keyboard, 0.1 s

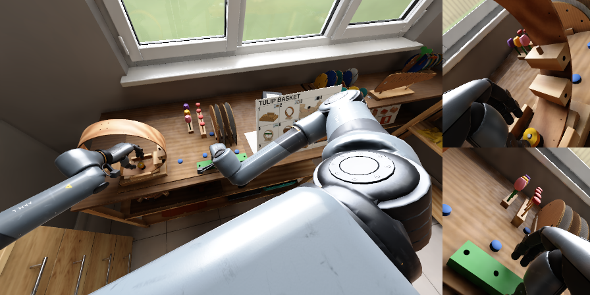R -25 604 340, -1 100 7, -21 -7 97, 56, tips 17 11 124, 27 83 125, 6 83 125, -16 83 121. L -364 557 309, 2 100 8, -21 8 -97, 34, tips 17 -22 123, 26 -72 124, 6 -72 124, -13 -40 67. Base. Head -25 56. Camera 658, 0 83 56, 100 0 0

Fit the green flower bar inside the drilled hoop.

R> f7 x1 L> x1
